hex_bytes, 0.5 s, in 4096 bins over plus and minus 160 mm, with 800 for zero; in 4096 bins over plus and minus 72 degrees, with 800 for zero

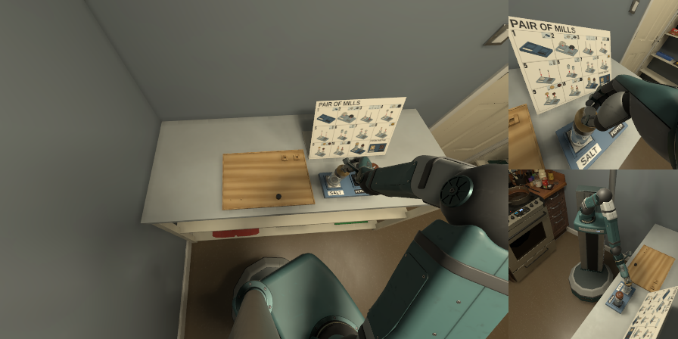R 388 702 386, -26 90 36, 81 0 59, 19, tips 15 30 125, 24 64 125, 7 65 126. Base. Head 62 62. Camera 885, 0 88 47, 100 0 0

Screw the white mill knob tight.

80C80781584074074AC807F6781814809850807802845808800800800800800
